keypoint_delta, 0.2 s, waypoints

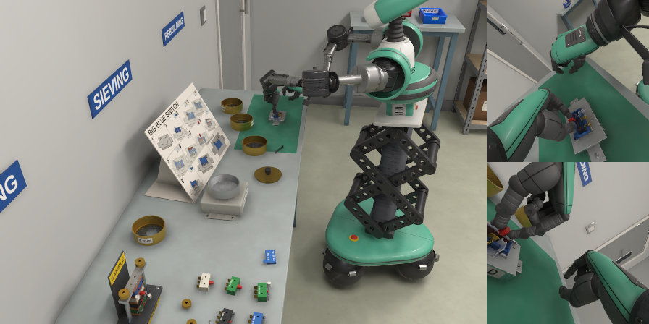R 192 901 2001, -31 76 58, -74 -57 35, 7, tips 15 32 124, 16 63 125, 6 44 74, -10 40 66, -21 39 59. L 124 911 1872, 1 100 1, -16 1 -99, 0, tips 15 -36 125, 16 -58 126, 7 -44 65, -10 -42 58, -22 -41 52. Base. Camera 953, -1 54 84, 100 2 0

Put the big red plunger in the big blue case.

R500500500503503499496498502i500500500m500500500r500500500l500500500 L503500500t501492498i501508498m500500500r500500500l501501501 B500500500
